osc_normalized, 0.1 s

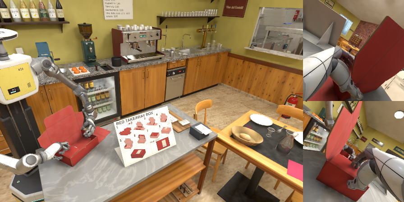R 603 -121 882, 1 52 -85, 1 85 52, 48, tips 13 18 134, 26 83 135, 7 82 135, -11 43 72. L 558 80 874, -4 -96 -28, -97 10 -22, 89, tips 8 13 131, 25 -93 136, 7 -92 135, -8 -88 131. Base. Camera 1434 -615 1723, -36 79 -49, 90 43 3

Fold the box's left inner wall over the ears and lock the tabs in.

[0.001, 0.009, -0.015, -0.110, -0.002, 0.002, 0.06, 0.000, 0.000, 0.000, 0.000, 0.000, 0.000, -0.001, 0.009, 0.001, 0.000, 0.000, 0.000, 0.000, 0.000, 0.000, 0.000, 0.000, 0.000, -0.71, 0.000, 0.000, 0.000, 0.000, 0.000, 0.000, 0.000, 0.000, 0.000, 0.000, 0.000, 0.000, 0.000, 0.000, 0.000]
